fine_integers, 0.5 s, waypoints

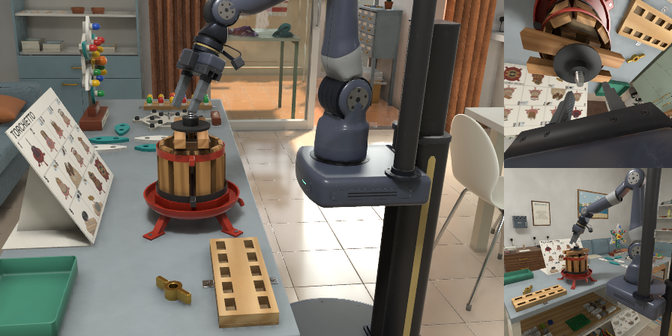R 481 166 289, 38 26 -89, -56 83 1, 54. Base. Camera 493 1378 587, -13 -93 -35, -99 13 2
48101,16571,28945,-7782,25602,1984,5418,0,0,0

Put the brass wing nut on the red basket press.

53967,27166,24382,-14720,24287,2460,5418,0,-8,0
